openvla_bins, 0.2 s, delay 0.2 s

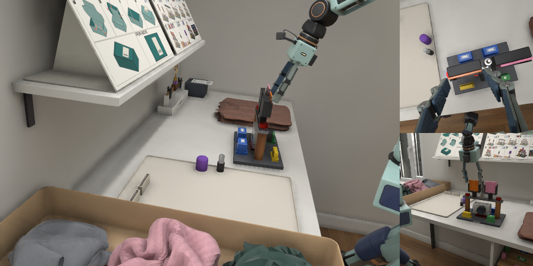R 254 -133 1129, -43 82 39, 10 -38 92, 72. Base. Camera 530, 9 -92 -38

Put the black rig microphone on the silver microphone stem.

122 116 121 127 133 123 133 128 128 128
